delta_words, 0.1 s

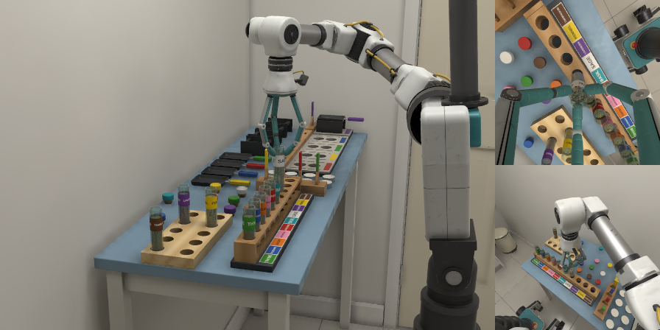R 79 435 1565, 0 100 0, 19 0 -98, 22, tips 0 -16 198, 15 9 198, -16 9 199. Base. Camera 1467, 0 29 96, 100 0 0

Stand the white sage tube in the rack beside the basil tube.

R left 1 down 4 away 1 close 15t500514496i482488492m519489492 B500500500
